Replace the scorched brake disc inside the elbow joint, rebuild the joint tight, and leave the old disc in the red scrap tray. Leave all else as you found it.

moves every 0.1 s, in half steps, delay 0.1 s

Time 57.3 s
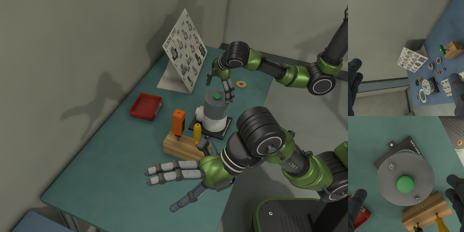C544 R547714503500600500558500418121t500430646i512569647m488568647e641683487 L495642335408532476531595508126t500575645i512426647m488426647e601667362

R501544502
R503538501
R503526501
hold
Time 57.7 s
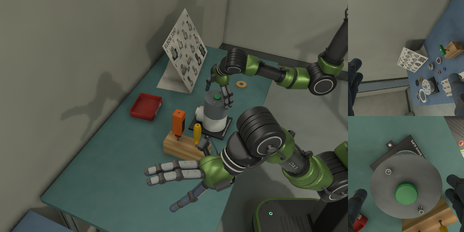C544 R547721503501600500558500418121t500430646i512569647m488568647e642683487 L495642335408532476531595508126t500575645i512426647m488426647e601667362

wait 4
R502500499
hold
R500500500
hold
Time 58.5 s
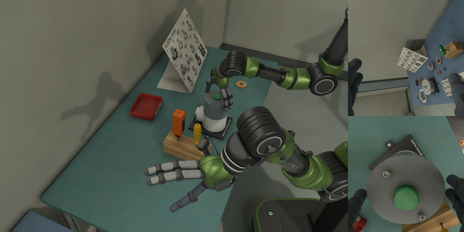C544 R547722503500600500558500418121t500430646i512569647m488568647e642683487 L495642335408532476531595508126t500575645i512426647m488426647e601667362

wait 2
Rt500502500i500497500m500498500
Rt500505500i500495500m500496500
Ri500495500m500496500
Rt500504500i500495500m500496500
